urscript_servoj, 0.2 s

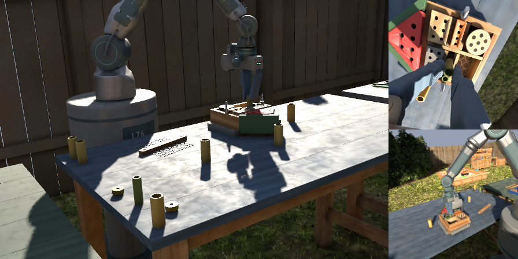R joints -37 29 112 1 40 -42, 429 298 870, -2 0 -100, -98 21 2, 20. Torso joints 126. Base. Camera 1367 -916 1191, -68 68 -28, 71 70 -5
servoj([-0.6374, 0.5107, 1.9523, 0.0131, 0.6894, -0.7307])
rq_move(199)
set_torso([0.126])
set_base([0.000, 0.000, 0.0000])

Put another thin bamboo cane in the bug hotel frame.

servoj([-0.6386, 0.5198, 1.9544, 0.0131, 0.6781, -0.7294])
rq_move(255)
